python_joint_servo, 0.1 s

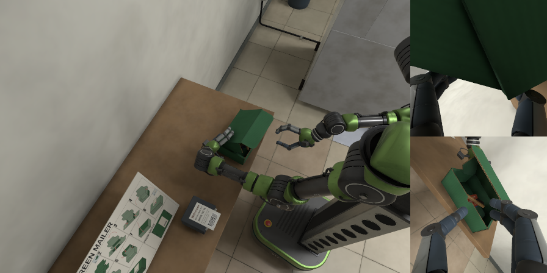R joints -36 -42 128 17 -47 26, 338 -41 945, 88 37 -31, 45 -41 79, 39, tips 0 -29 146, 12 28 147, -12 28 147. L joints 6 13 70 46 -71 -126, 567 65 895, -3 -98 -20, 52 16 -84, 74, tips 0 46 145, 12 -45 146, -12 -45 147. Torso joints 693. Base. Camera 254 632 2043, 29 -38 -88, -81 -58 -1
right.servo_j([-0.633, -0.735, 2.237, 0.299, -0.823, 0.458])
right.gripper.move(0.039)
right.move_thumb(0.000, -0.029, 0.146)
right.move_index(0.012, 0.028, 0.147)
right.move_middle(-0.012, 0.028, 0.147)
left.servo_j([0.112, 0.234, 1.213, 0.800, -1.246, -2.201])
left.gripper.move(0.074)
left.move_thumb(0.000, 0.046, 0.145)
left.move_index(0.012, -0.045, 0.146)
left.move_middle(-0.012, -0.045, 0.147)
torso.move(0.693)
base.move(0.000, 0.000, 0.000)

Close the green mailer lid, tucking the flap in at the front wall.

right.servo_j([-0.719, -0.712, 2.267, 0.120, -0.910, 0.472])
right.move_thumb(0.000, -0.028, 0.146)
right.move_index(0.012, 0.028, 0.146)
right.move_middle(-0.012, 0.027, 0.147)
left.servo_j([0.112, 0.234, 1.213, 0.800, -1.244, -2.202])
left.gripper.move(0.073)
left.move_index(0.012, -0.043, 0.147)
